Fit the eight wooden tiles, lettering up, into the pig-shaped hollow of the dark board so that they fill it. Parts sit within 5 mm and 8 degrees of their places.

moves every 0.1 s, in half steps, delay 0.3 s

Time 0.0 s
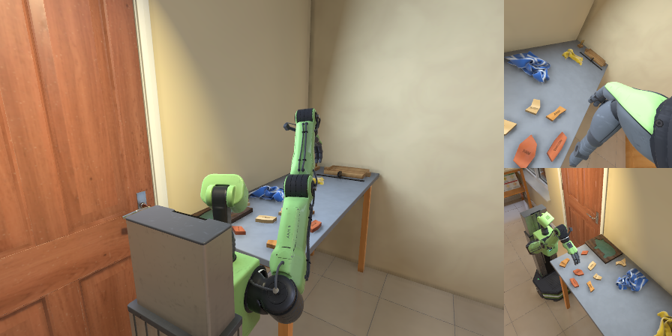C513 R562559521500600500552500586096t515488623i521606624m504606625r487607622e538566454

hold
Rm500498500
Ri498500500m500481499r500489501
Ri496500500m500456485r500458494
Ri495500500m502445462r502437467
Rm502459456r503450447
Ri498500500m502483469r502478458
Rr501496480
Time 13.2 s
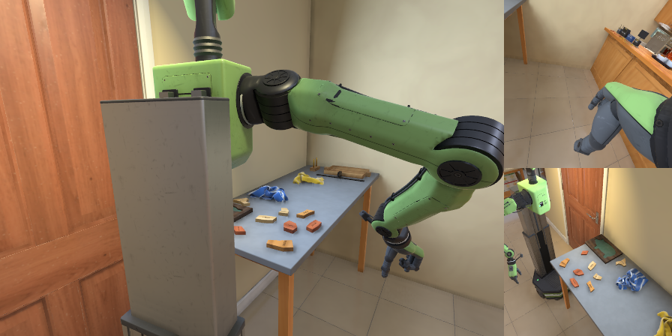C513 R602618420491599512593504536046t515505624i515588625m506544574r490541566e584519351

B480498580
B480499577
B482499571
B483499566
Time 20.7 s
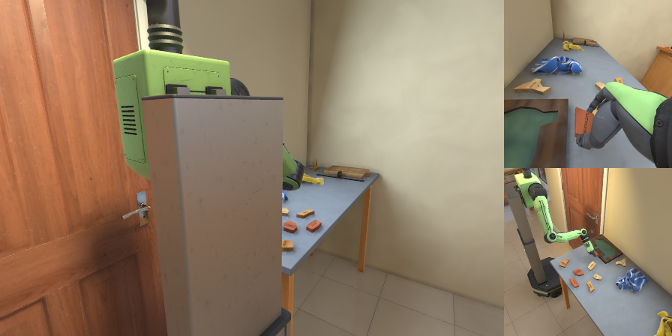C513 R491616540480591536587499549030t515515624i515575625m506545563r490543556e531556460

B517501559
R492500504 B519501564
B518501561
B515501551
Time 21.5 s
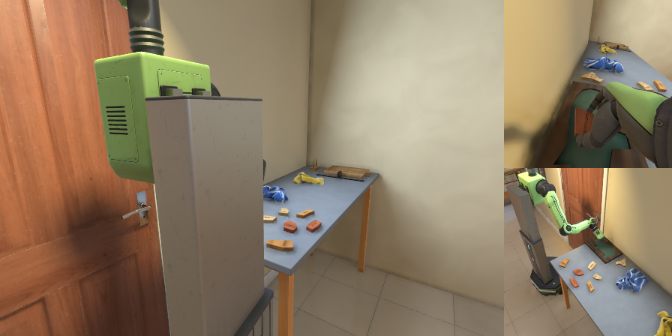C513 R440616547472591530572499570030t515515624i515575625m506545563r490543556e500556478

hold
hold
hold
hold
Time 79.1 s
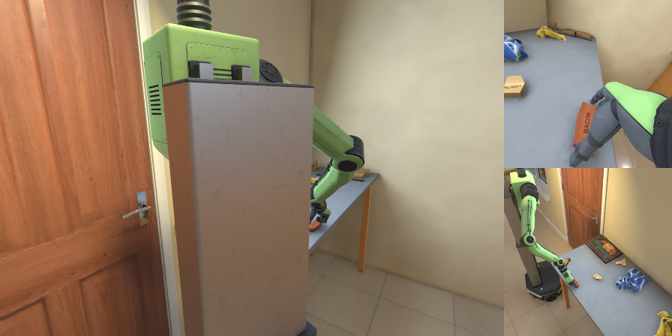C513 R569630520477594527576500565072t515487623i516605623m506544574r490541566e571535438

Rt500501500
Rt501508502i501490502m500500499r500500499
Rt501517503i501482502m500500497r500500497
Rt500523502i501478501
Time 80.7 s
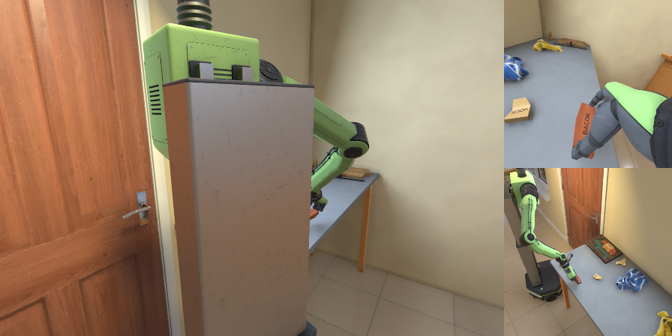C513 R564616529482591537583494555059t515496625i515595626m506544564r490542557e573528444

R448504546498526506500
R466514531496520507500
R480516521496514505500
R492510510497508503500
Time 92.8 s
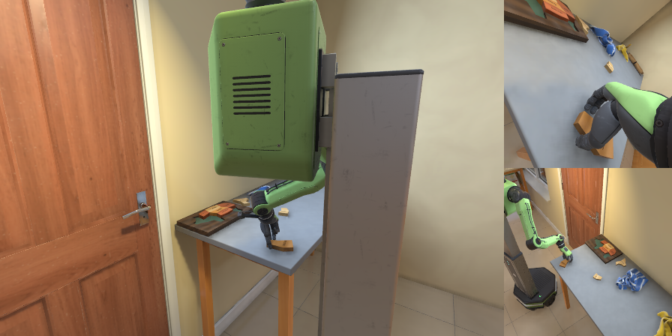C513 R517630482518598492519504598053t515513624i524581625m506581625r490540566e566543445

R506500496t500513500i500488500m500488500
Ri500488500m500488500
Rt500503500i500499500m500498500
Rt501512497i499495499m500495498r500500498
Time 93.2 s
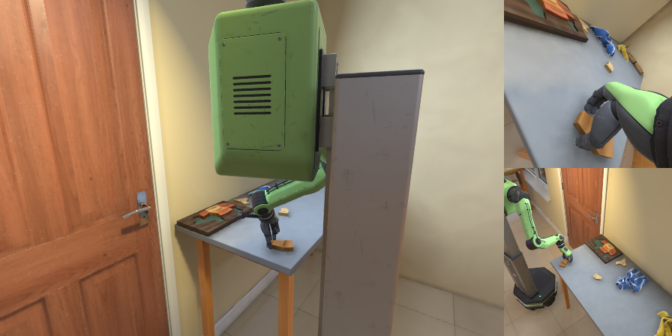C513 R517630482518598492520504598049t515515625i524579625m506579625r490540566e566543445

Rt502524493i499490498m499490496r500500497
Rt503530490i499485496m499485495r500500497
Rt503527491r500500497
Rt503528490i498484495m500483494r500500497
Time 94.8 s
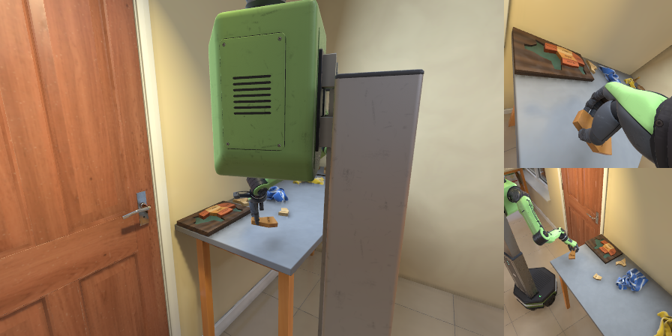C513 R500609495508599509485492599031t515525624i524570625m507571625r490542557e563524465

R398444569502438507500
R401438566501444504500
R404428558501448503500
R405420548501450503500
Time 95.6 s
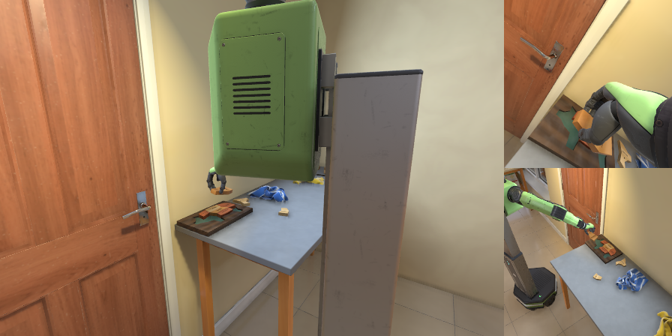C513 R456582520490599512415485550031t515525624i524570625m506571625r490543556e529483488

R415396496503460492500
R418394487503462491500t502524493i498488497m500487496
R423394478503462491500
R430396470502464488500
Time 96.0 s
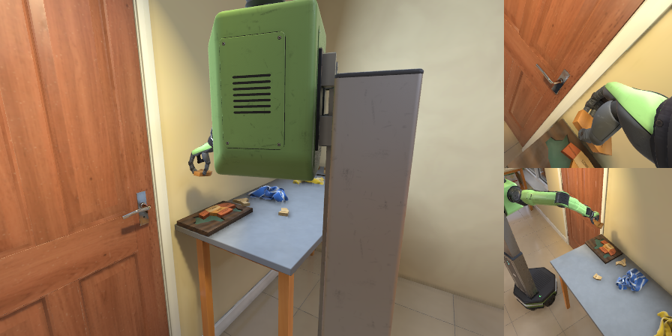C513 R437562523490599510403488522031t515525624i524570625m506571625r490543556e512468487

R438402466502468488500
R450422468504476489500m499488496
R465442473503482492500t502524493
R477460480502488494500
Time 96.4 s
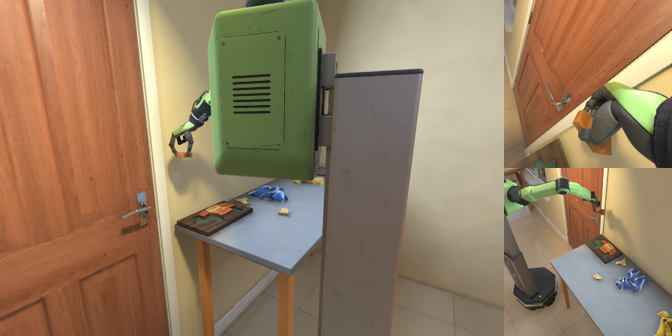C513 R424543519495599510400495498031t515524624i523570625m507571625r490543556e501457482

R486470487501492496500
R492484493501494498500
R497494497500498500500
hold
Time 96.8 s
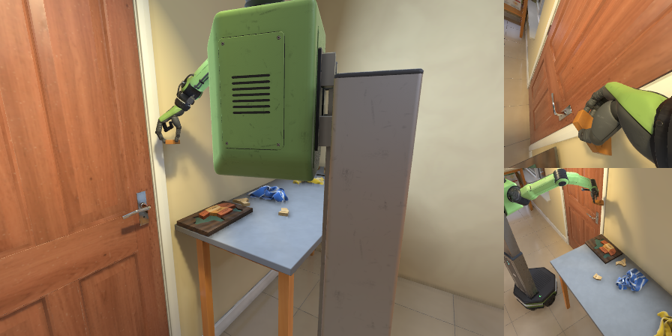C513 R415529513500599511401502484031t515524624i523570625m506571625r490543556e492449477

hold
R502500501 B500500501
B498500504
B494500511
B490500519
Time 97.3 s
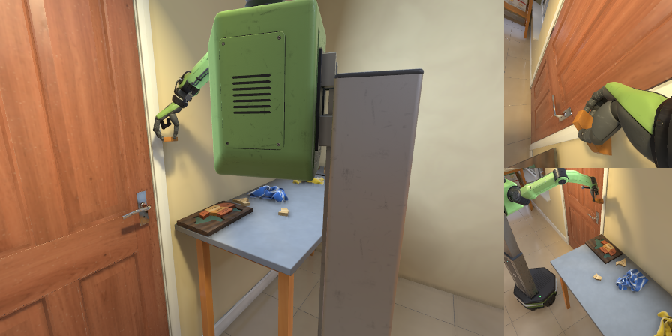C513 R414527512501599512402503482031t515524624i523570625m506571625r490543556e491448476

B486500528
B482499536
R499498496 B478499544
B474499550
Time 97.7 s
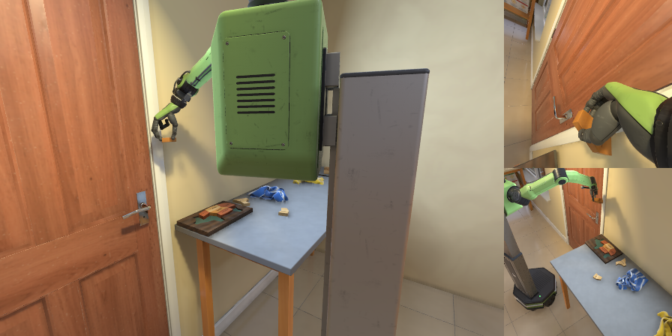C513 R412528508500599512402503479031t515524624i523570625m506571625r490543556e489448473

B470498556
R501498498 B467498564
B464497569
B461497573
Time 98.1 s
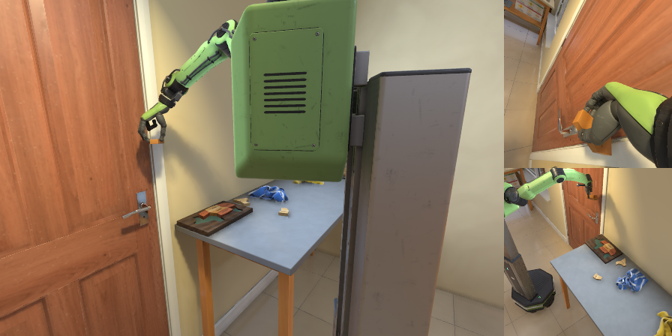C513 R404528492499599512406503467031t515524624i523570625m506571625r490543556e485448466

B458497578
B457496581
B455496585
R501500498 B453496586
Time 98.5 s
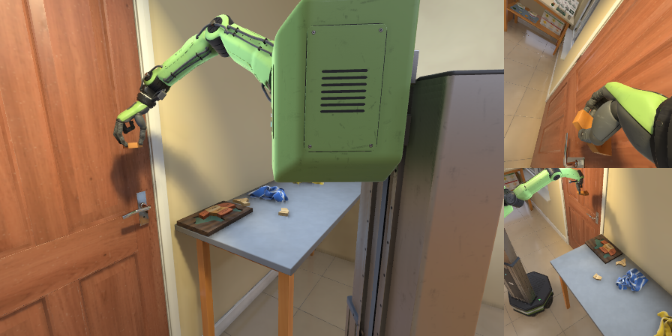C513 R395527463497599511414503449031t515524624i523570625m506571625r490543556e479448453

B452495587
B452495589
B452495587
B451495585
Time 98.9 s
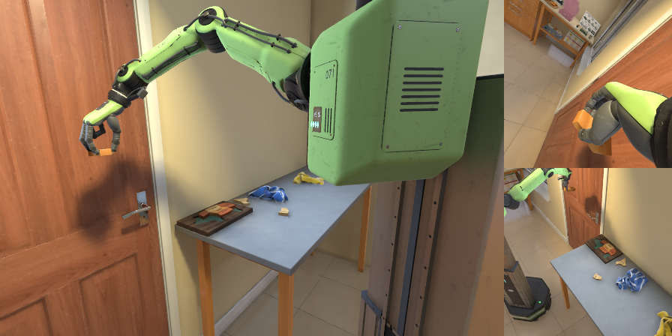C513 R392528426494599510428503430031t515524624i523570625m506571625r490543556e476448436

B452495585
B453496583
B455496580
B456496579
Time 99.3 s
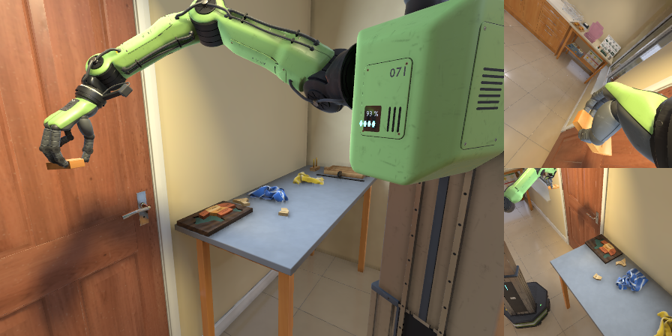C513 R399528387492599509449503414031t515524624i523570625m506571625r490543556e477448418

B458496576
B460496570
B463497565
R499498502 B466497560
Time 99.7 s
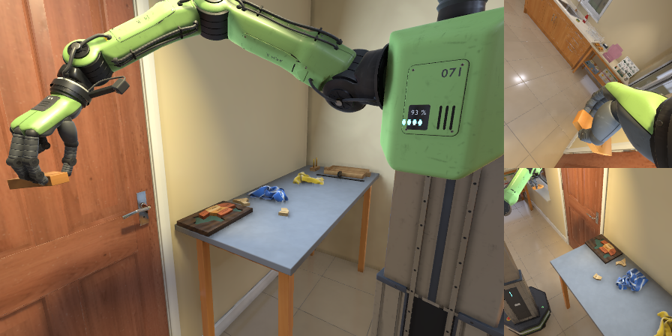C513 R412527357490599507468503405031t515524624i523570625m506571625r490543556e481448406

B469497555
R497500501 B472498549
B476498540
B480498534
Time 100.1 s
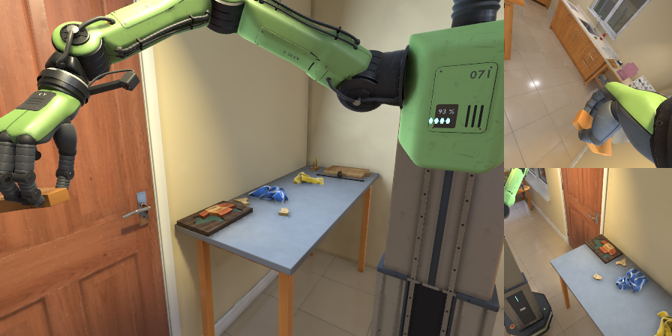C513 R432527330489599504490503401031t515524624i523570625m506571625r490543556e489448392

B484498528
R498502499 B488499520
B493499512
R496500501 B497499507
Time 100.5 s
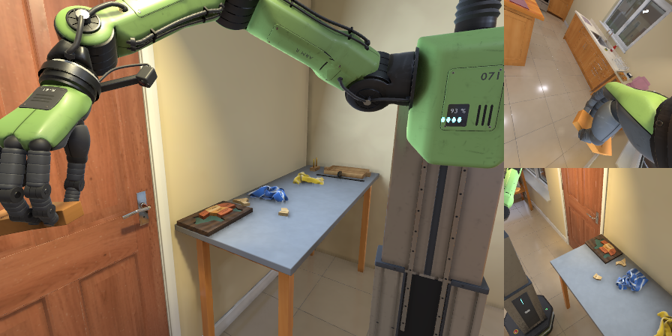C513 R444527319489599503501503400031t515524624i523570625m506571625r490543556e493448387

B496499503
B491499502
B482499499
B473499495
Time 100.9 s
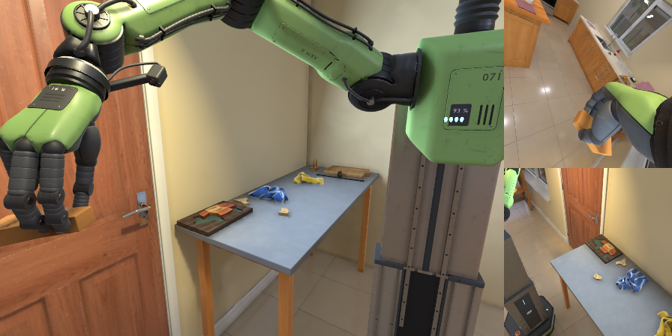C513 R448527316488599502504503400031t515524624i523570625m506571625r490543556e495448386

B465499490
B458500487
B451500485
B445501484
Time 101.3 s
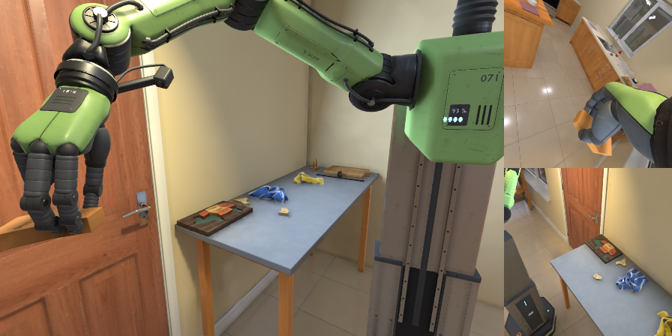C513 R453528320489599503506503400031t515524624i523570625m506571625r490543556e500448393

B439501484
B434502485
B430502487
B428502487
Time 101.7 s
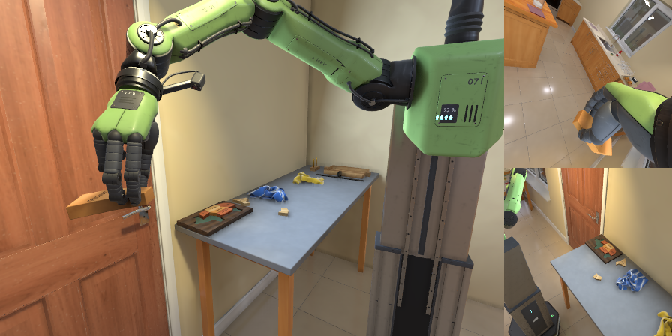C513 R461528342489599503504503400031t515524624i523570625m506571625r490543556e509448416

B426502489
B425503489
B425503490
B427503493
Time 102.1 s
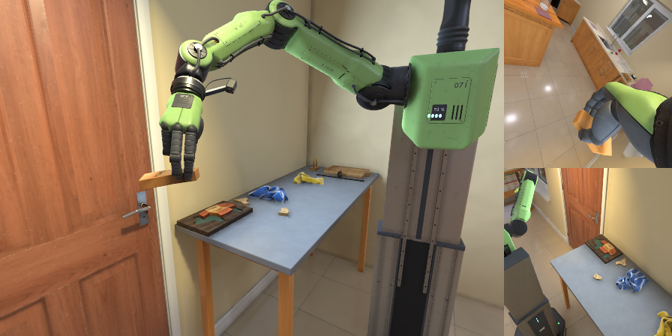C513 R473527372489599503502503400031t515524624i523570625m506571625r490543556e523448445

B430502496
B433502496
Rt501524492m500487495 B436502496
R499502496 B441502497
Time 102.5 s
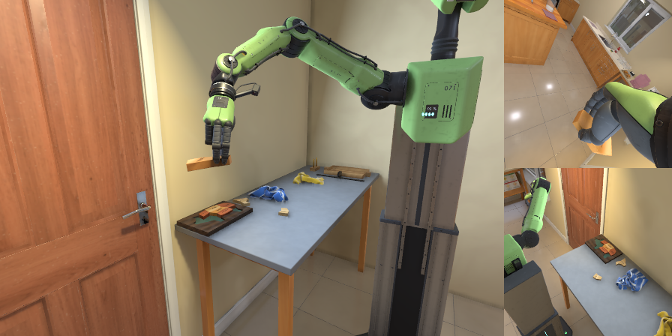C513 R486527404489599503499503400031t515524624i523570625m506571625r490543556e538448475

B447501499
Rt502526492i499487497m499486495 B454501499
Rt503527492 B461501499
B469501499
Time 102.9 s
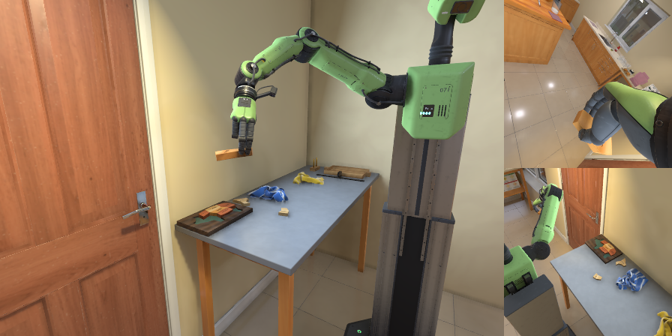C513 R498527429489599503497503400031t514524624i523570625m507571625r490543556e551448498

Rt503526492i498488497 B477501500
Rt503524492i498489497m499487495 B486501501
Rt503524493 B494501500
Rt503523493 B499501494
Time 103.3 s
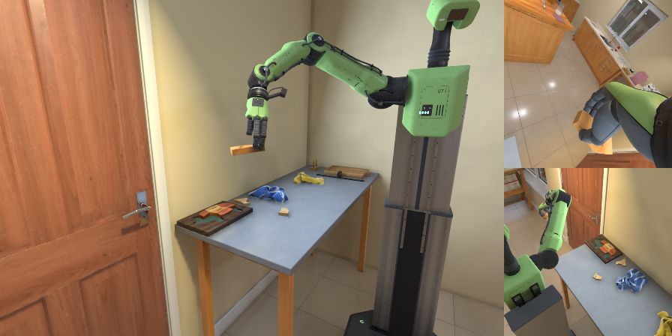C513 R505527443489599503496503400031t514524624i524569625m507571625r490543556e557448509

Rm500488496 B501501483
Rt502524493 B501501470
R498498506 B500501458
B500501449
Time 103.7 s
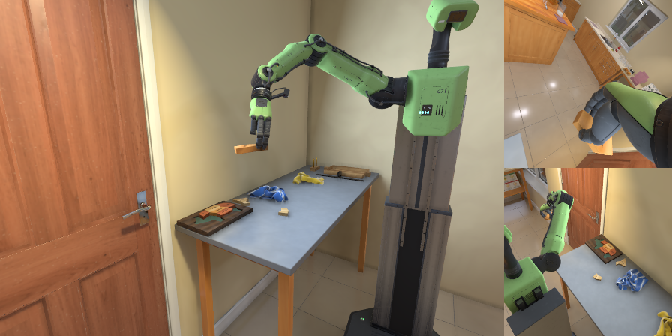C513 R507527446489599503496503400031t514524624i523570625m506571625r490543556e559448513

R499498508 B500501441
B500501434
B500501427
B500501422
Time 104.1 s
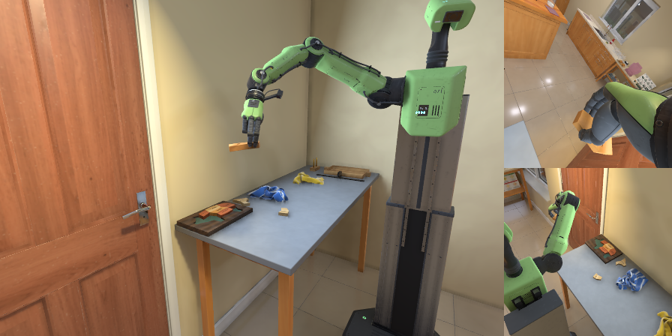C513 R499527468489599505484503401031t514524624i523570625m507571625r490543556e560448530

B501501419
B501501418
R502500501 B501501417
R501500498 B500501418
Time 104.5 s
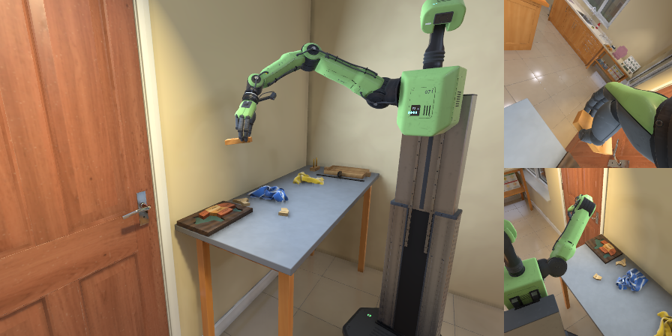C513 R494528507491599507463503407031t514524624i523570625m507571625r490543556e567448556

Rt503523493 B501501422
B501501428
B501501434
B500501442
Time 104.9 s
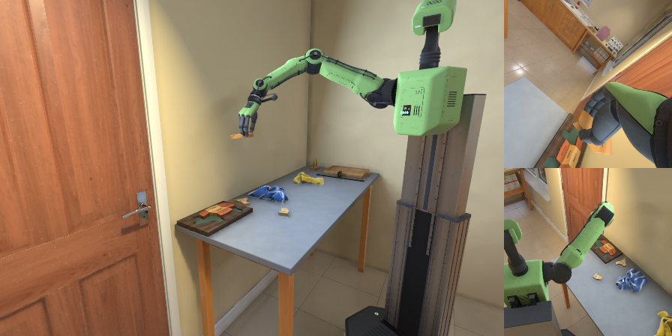C513 R498528552492599509442503418031t514524624i523570625m507571625r490543556e580449581

B501501451
R499498496t503524493i499489497 B501501462
B501501472
R498500495 B501502484
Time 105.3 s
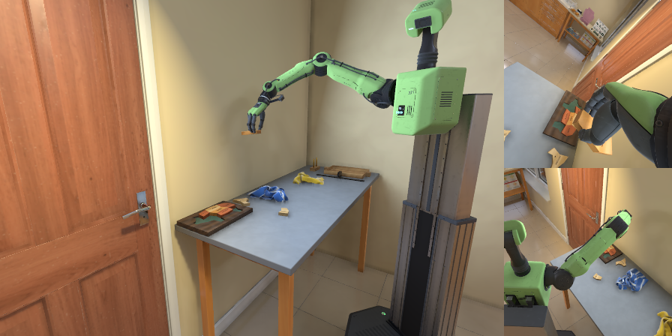C513 R507528581494599510430503429031t514524624i523570625m507571625r490543556e591449594

R498500493 B503501494
R498500495 B513502500
B529502500
B544501492
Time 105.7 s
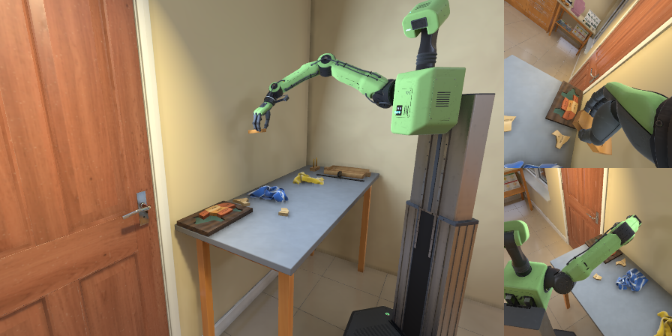C513 R514527596495599510424503435031t514524624i524570625m507571625r490543556e598448601

B553500484
B555499486
B550499488
B539499489
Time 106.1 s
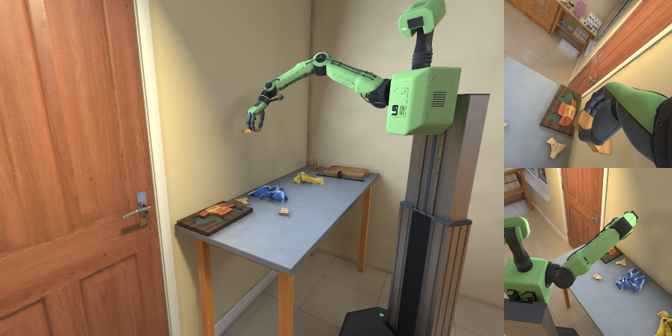C513 R499527588494599511425503433031t514524624i524570625m507571625r490543556e580448596

B524499490
B509499493
B501499510
B499499534
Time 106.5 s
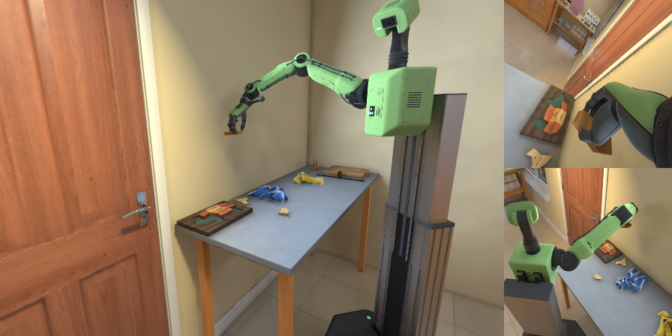C513 R479528586495599510425503434031t514524624i524570625m507571625r490543556e564448593

R499498496 B500499554
R489502488 B500499565
B500499569
R498500493 B499499565
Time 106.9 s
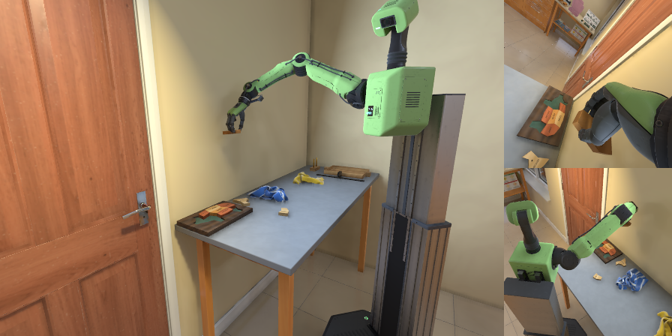C513 R478527579494599510428502431031t514524624i524570625m507571625r490543556e559448588

B499499555
Rt504524493 B499499539
R502498507 B500499521
hold
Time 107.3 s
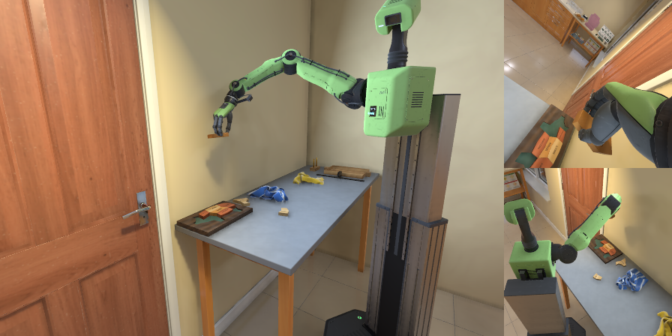C513 R466528547493599509441503420031t514524624i524570625m507571625r490543556e548448573

R496502505
hold
hold
hold
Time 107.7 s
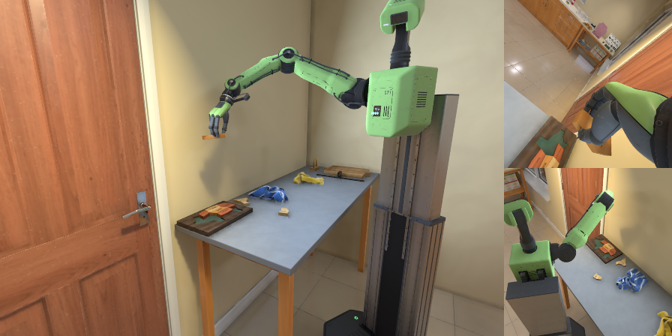C513 R464527534492599509447503415031t516524624i524570625m507570625r490543556e543448566

hold
hold
hold
R500500500
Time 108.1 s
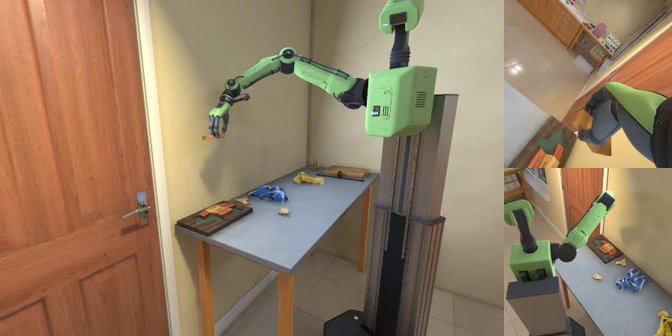C513 R464527535492599508447503416031t516524624i524570625m507570625r490543556e543448566

hold
B500500500
R501504498
R500512500e500512500
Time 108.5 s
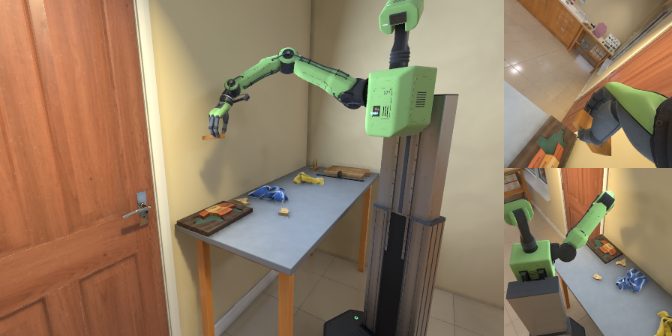C513 R464528535492599508447503416031t516524624i524570625m507570625r490543556e543448566

R500520500e500522500
R498526499e500530500
R498532499e501534498
R501542498e500542500
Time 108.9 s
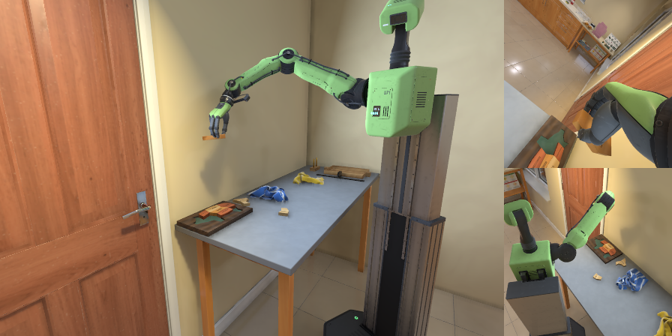C513 R464529535492599509447503416031t516524624i524570625m507570625r490543556e543451566

R501548498e500546500
R500554500e498548499
R500556500e498550499
R500554500t502524492m499487495e498548499
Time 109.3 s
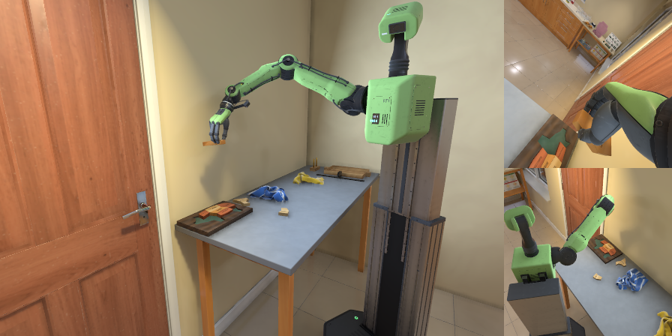C513 R464537535492599508447503416031t516524624i524570625m507570625r490543556e543459566

R498550499e498546499
R498546499e500546500
R499546497t502526492i499488497e500546500
R499546497t502527492i499487497m499486495e500546500
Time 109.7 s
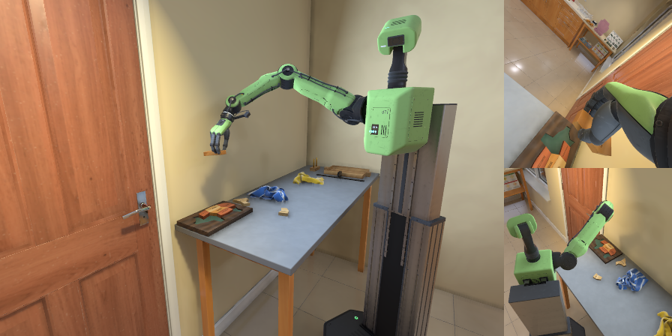C513 R464547535492599509446503416031t516524624i524570625m507570625r490543556e543467566

R500548500t502528491e500546500
R500548500t502527491e500546500
R500548500t502526492e500546500
R499548497e498546499
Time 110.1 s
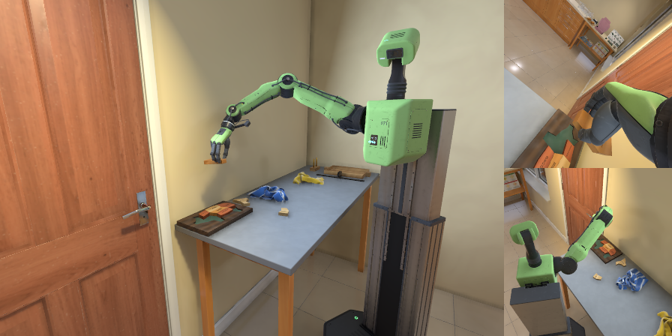C513 R464558535492599509446503416031t515524624i524570625m506570625r490543556e543479566

R499548497e499546497
R498548499t503525493i499489497m499487496e498546499
R498544499e500546500
R500544500t502524493m499488496e500546500
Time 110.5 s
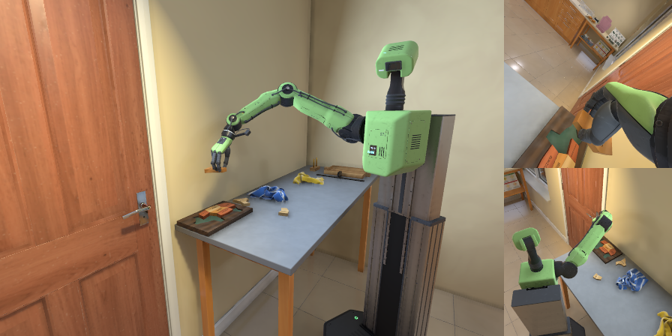C513 R464567535492599509446503416031t515524624i524569625m506570625r490543556e543487566

R500546500t502523493e500546500
R500550500i499490498e500548500
R498550499m500489496e498546499
R499548497e500546500
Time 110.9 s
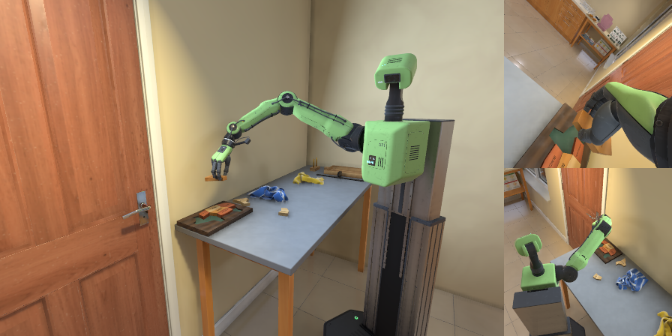C513 R464578535492599509446503416031t515524624i524569625m506570625r490543556e543499566

R499546497t502522494e500546500
R501546498e500546500
R500548500t502521494e500546500
R500546500e500546500
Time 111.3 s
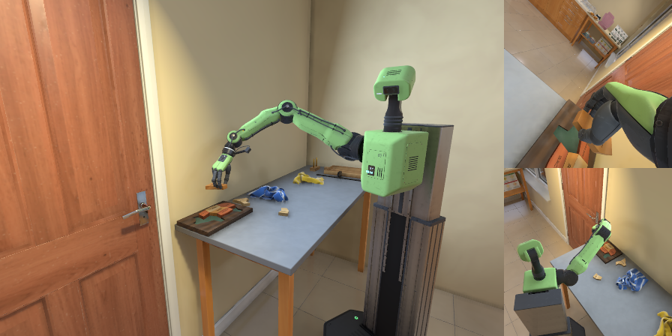C513 R464589535492599509446503416031t515524624i524570625m506571625r490543556e543509566

R498546499i498491497e500546500
R498546499i498490497e500546500
R498548499e500546500
R500546500t503524493i499489497m499488495e500546500
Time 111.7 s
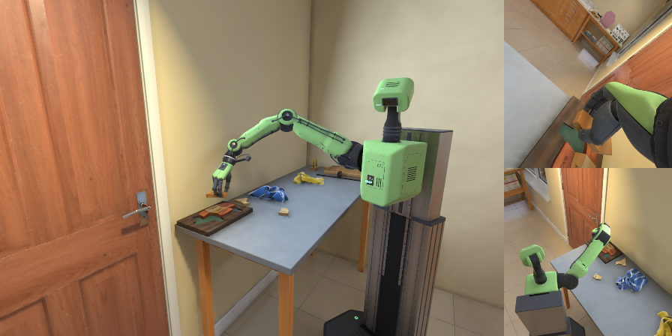C513 R464598535492599509446503416031t515524624i524570625m506571625r490543556e543519566

R500540500t503526492i499488497m499487495e500544500
R498530499t503527492i499487497e502538501
R499522497t503527491m500487495e501526498
R501514498e500516500
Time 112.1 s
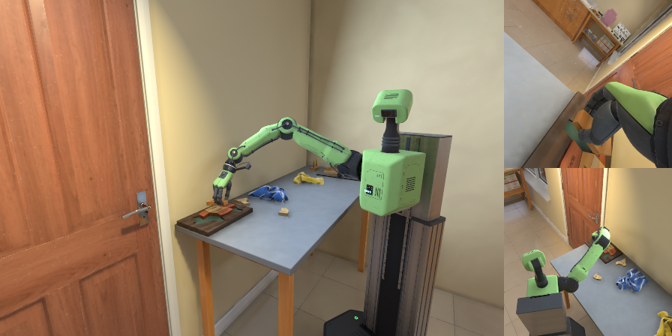C513 R464608535492599509446503416031t515524624i523570625m506570625r490543556e543529566

R503508499t502526492
hold
hold
Rt502524493i499489497m499488496
